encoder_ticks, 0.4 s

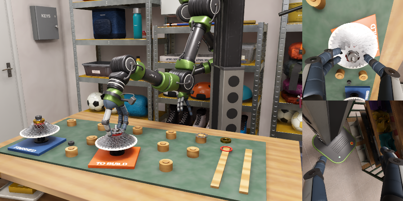R joints 2 -48 121 0 -100 -62, 92 -142 844, -4 56 -82, 63 65 42, 126, tips 0 -75 146, 12 74 147, -12 74 147. L joints 41 22 91 -11 -76 -164, 498 611 1014, -1 -1 -100, 53 85 -1, 55, tips 0 36 145, 12 -36 147, -12 -36 147. Torso joints 728. Base. Camera 427 1541 1352, -6 -97 -24, -100 7 -2
2072,1504,3430,2045,916,1345,126,0,-75,146,12,74,147,-12,74,147,2514,2299,3089,1922,1187,184,55,0,36,145,12,-36,147,-12,-36,147,728,0,0,2048

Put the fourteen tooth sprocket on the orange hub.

2073,1504,3430,2045,916,1344,126,0,-75,146,12,74,147,-12,74,147,2515,2299,3085,1923,1192,184,55,0,37,145,12,-37,147,-12,-37,147,728,0,0,2048
